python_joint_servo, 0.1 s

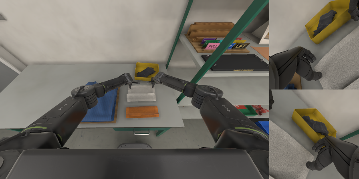R joints 60 25 -88 59 44 -43 53, 640 -164 176, -7 0 -100, 100 1 -7, 40, tips 12 13 104, 18 66 105, 3 66 105, -11 66 102, -23 68 92. L joints 59 8 -86 51 35 -51 62, 630 37 176, -7 0 -100, -100 -1 7, 40, tips 13 -13 105, 18 -66 105, 4 -66 105, -11 -66 102, -23 -68 92. Torso joints 803. Base. Head 0 54. Camera 128 -1 824, 58 0 -82, 0 -100 0
right.servo_j([1.056, 0.438, -1.539, 1.023, 0.765, -0.749, 0.924])
right.gripper.move(0.040)
right.move_thumb(0.012, 0.013, 0.104)
right.move_index(0.018, 0.066, 0.105)
right.move_middle(0.003, 0.066, 0.105)
right.move_ring(-0.011, 0.066, 0.102)
right.move_little(-0.023, 0.068, 0.092)
left.servo_j([1.030, 0.148, -1.500, 0.898, 0.612, -0.889, 1.080])
left.gripper.move(0.040)
left.move_thumb(0.013, -0.013, 0.105)
left.move_index(0.018, -0.066, 0.105)
left.move_middle(0.004, -0.066, 0.105)
left.move_ring(-0.011, -0.066, 0.102)
left.move_little(-0.023, -0.068, 0.092)
torso.move(0.803)
base.move(0.000, 0.000, 0.000)
head.move(-0.002, 0.951)

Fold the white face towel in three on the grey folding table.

right.servo_j([1.054, 0.438, -1.539, 1.021, 0.764, -0.747, 0.923])
right.move_index(0.018, 0.065, 0.105)
right.move_middle(0.003, 0.065, 0.105)
left.servo_j([1.030, 0.143, -1.499, 0.890, 0.613, -0.885, 1.077])
left.move_index(0.018, -0.065, 0.105)
left.move_middle(0.003, -0.066, 0.105)
left.move_ring(-0.011, -0.065, 0.102)
